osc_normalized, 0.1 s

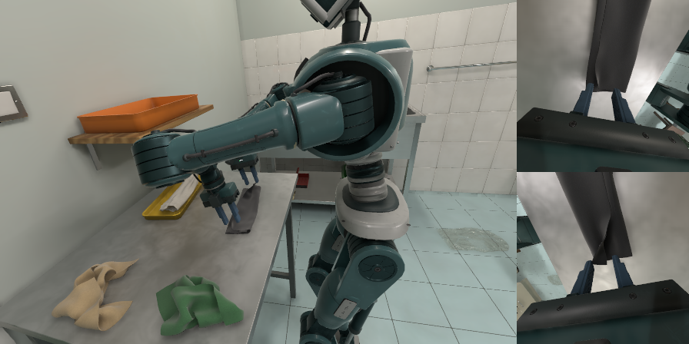R 382 -203 870, -25 0 -97, 97 5 -25, 34. L 371 60 866, -25 -1 -97, -97 -5 25, 34. Base. Camera 64 645 1330, 29 -86 -42, -96 -27 -10

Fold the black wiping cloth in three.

[-0.003, 0.000, 0.014, -0.004, -0.061, 0.000, 0.37, -0.008, 0.000, 0.017, 0.004, -0.055, 0.001, 0.38, 0.000, 0.000, 0.000]
